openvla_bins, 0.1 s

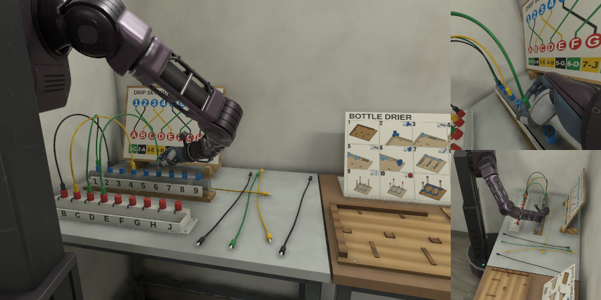R -236 47 998, -83 54 -9, -30 -30 90, 3, tips 15 27 91, 15 48 92, 5 38 53, -9 36 47, -18 35 43. Base. Camera 420, -1 -96 -27

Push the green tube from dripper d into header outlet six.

128 130 129 128 128 128 0 128 128 128 128 128 128 128 128 128 128 128 128 128 128 128 128 128 128
